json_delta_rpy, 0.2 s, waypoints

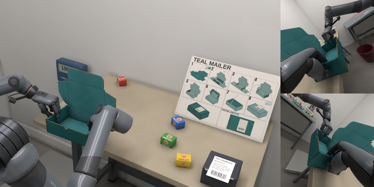R 550 -124 42, 18 30 -94, 31 89 34, 0, tips 14 41 121, 25 59 123, 6 45 63, -14 43 56. L 543 95 43, 12 -30 -95, -34 88 -32, 0, tips 15 -39 121, 24 -56 125, 6 -45 63, -14 -43 56. Base. Camera -275 -765 801, 78 41 -48, 49 -87 5

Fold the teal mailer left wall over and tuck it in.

{"right": {"position": {"x": 2.3, "y": -1.9, "z": -11.7}, "rotation": {"roll": -0.1, "pitch": 2.0, "yaw": 1.0}, "thumb": {"thumb_x": 5.0, "thumb_y": 11.0, "thumb_z": -5.0}, "index": {"index_x": -1.0, "index_y": -10.0, "index_z": -5.0}, "middle": {"middle_x": 0.0, "middle_y": -1.0, "middle_z": -3.0}, "ring": {"ring_x": 0.2, "ring_y": -0.9, "ring_z": -0.1}}, "left": {"position": {"x": 1.6, "y": 0.6, "z": -19.6}, "rotation": {"roll": 1.1, "pitch": 1.5, "yaw": -0.5}, "thumb": {"thumb_x": 2.0, "thumb_y": -6.0, "thumb_z": -2.0}, "index": {"index_x": -0.5, "index_y": 9.5, "index_z": -3.5}, "middle": {"middle_x": 0.0, "middle_y": 0.6, "middle_z": 0.2}, "ring": {"ring_x": 0.3, "ring_y": 1.2, "ring_z": 1.2}}}
